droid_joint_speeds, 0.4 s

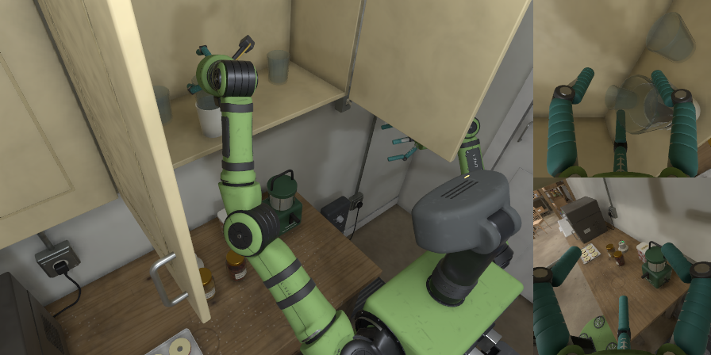R joints 22 54 29 105 -63 86 -51, 444 -318 508, 50 84 -21, 85 -43 31, 102. L joints 114 9 -35 47 -141 83 -17, 687 136 774, 91 -16 -37, -33 -82 -47, 79. Torso joints 928. Camera -23 464 1166, 59 -42 -69, -58 -81 0

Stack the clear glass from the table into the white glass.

[0.00, 0.00, 0.01, 0.00, 0.00, 0.00, 0.00, 0.00, 0.00, 0.00, 0.00, 0.00, 0.00, 0.00, 0.00, 0.00, 0.000]
